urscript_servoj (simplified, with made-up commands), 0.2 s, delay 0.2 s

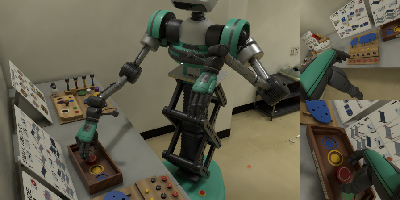R joints 45 11 -24 56 24 -55 -2, 661 -167 60, 0 -1 -100, 97 25 0, 64, tips 15 7 124, 24 87 126, 7 86 126, -10 40 66, -22 39 60. L joints 37 49 -18 128 45 -100 39, 457 230 314, 0 0 -100, -100 0 0, 96, tips 15 12 123, 21 -106 124, 4 -106 125, -13 -107 122, -28 -104 102. Torso joints 308. Base. Camera 1344 621 844, -73 -50 -46, -57 82 -1
right: servoj([0.7830, 0.1977, -0.4203, 0.9815, 0.4185, -0.9635, -0.0298])
right: rq_move(84)
right: set_thumb([0.015, 0.007, 0.124])
right: set_index([0.024, 0.087, 0.126])
right: set_middle([0.007, 0.086, 0.126])
right: set_ring([-0.010, 0.040, 0.066])
right: set_little([-0.022, 0.039, 0.060])
left: servoj([0.6505, 0.8533, -0.3141, 2.2338, 0.7874, -1.7483, 0.6870])
left: rq_move(0)
left: set_thumb([0.015, 0.012, 0.123])
left: set_index([0.021, -0.106, 0.124])
left: set_middle([0.004, -0.106, 0.125])
left: set_ring([-0.013, -0.107, 0.122])
left: set_little([-0.028, -0.104, 0.102])
set_torso([0.308])
set_base([0.000, 0.000, 0.0000])

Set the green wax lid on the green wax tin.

right: servoj([0.6795, 0.3355, -0.3647, 1.2010, 0.5782, -1.0687, -0.1719])
right: rq_move(79)
right: set_thumb([0.015, 0.006, 0.124])
right: set_index([0.024, 0.088, 0.126])
right: set_middle([0.007, 0.087, 0.126])
right: set_ring([-0.010, 0.040, 0.065])
left: servoj([0.6524, 0.8521, -0.3161, 2.2353, 0.7861, -1.7507, 0.6886])
